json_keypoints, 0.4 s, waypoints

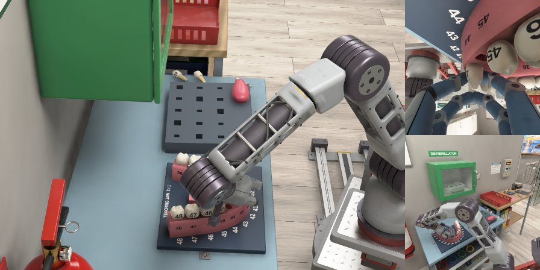R 603 -312 85, -77 6 -63, -8 -100 0, 8, tips 16 -12 145, 18 13 145, -18 4 143, -18 -5 143. Base. Camera 1703 52 1100, -73 -31 -60, -41 91 3
{"arm": {"points": [696.0, -319.1, 160.8, 604.3, -298.3, 84.9, 602.2, -326.4, 85.0], "thumb": [16.3, -11.6, 144.9], "index": [18.4, 12.5, 145.4], "middle": [-18.4, 4.3, 143.3], "ring": [-18.4, -4.8, 143.0]}, "base": [0.0, 0.0, 0.000]}

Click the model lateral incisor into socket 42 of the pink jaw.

{"arm": {"points": [696.6, -319.7, 164.0, 604.7, -297.6, 88.5, 602.5, -327.8, 88.4], "thumb": [16.4, -12.9, 145.0], "index": [18.4, 14.0, 145.9], "middle": [-18.4, 5.5, 143.5], "ring": [-18.4, -6.0, 143.2]}, "base": [0.1, 0.0, 0.000]}
